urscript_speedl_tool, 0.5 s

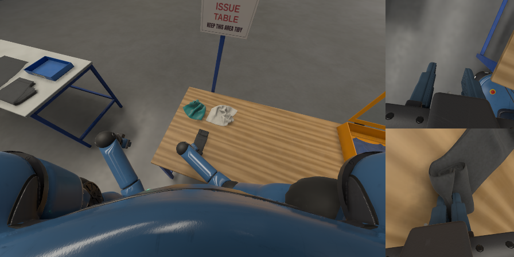R 20 871 306, 33 92 22, 76 -40 51, 10. L -403 706 304, -15 93 32, 97 21 -15, 42. Base. Head 0 60. Camera 898, 0 87 50, 100 0 0

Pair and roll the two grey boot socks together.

speedl(in_tool([-0.054, -0.058, -0.039, 0.13, 0.00, -0.01]), a=5) # right
rq_move(239) # right
speedl(in_tool([0.000, 0.000, 0.000, 0.00, 0.00, 0.00]), a=5) # left
rq_move(141) # left
set_base([0.000, 0.000, 0.000])
set_head([0.00, 0.00])
